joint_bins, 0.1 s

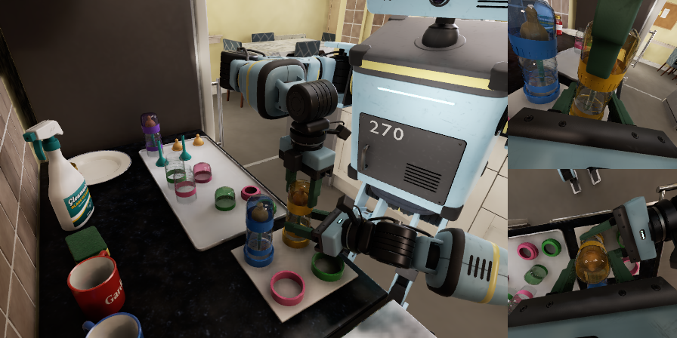R joints 115 27 -91 105 -83 91 88, 437 -79 140, 0 0 -100, 16 99 0, 56. L joints 69 30 -73 104 -78 25 -46, 437 -80 67, 8 -96 -26, -100 -8 1, 55. Torso joints 472. Base. Camera 881 214 516, -61 -60 -52, -71 71 1

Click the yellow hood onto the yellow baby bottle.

128 128 128 128 128 128 128 163 128 128 128 128 128 128 128 117 128 128 128 128
